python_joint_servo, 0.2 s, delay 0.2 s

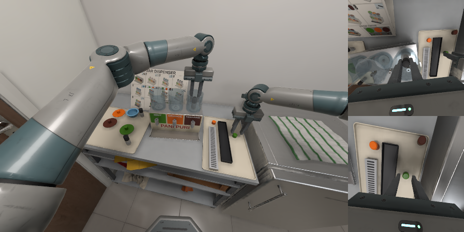R joints 98 54 -111 101 -88 75 -124, 599 -356 49, 0 0 -100, -16 -99 0, 41. L joints 102 -1 -92 62 -78 94 -121, 672 -92 223, 0 0 -100, -7 -100 0, 25. Torso joints 630. Base. Head 2 42. Camera 140 0 582, 74 3 -67, 4 -100 0
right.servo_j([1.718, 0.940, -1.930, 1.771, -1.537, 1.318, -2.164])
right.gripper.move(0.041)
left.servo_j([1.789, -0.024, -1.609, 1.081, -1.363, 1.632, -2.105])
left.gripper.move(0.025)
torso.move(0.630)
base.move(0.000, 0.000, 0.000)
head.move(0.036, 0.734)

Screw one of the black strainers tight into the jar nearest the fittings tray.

right.servo_j([1.719, 0.940, -1.930, 1.772, -1.536, 1.319, -2.164])
left.servo_j([1.776, -0.024, -1.583, 1.084, -1.386, 1.648, -2.864])
left.gripper.move(0.019)
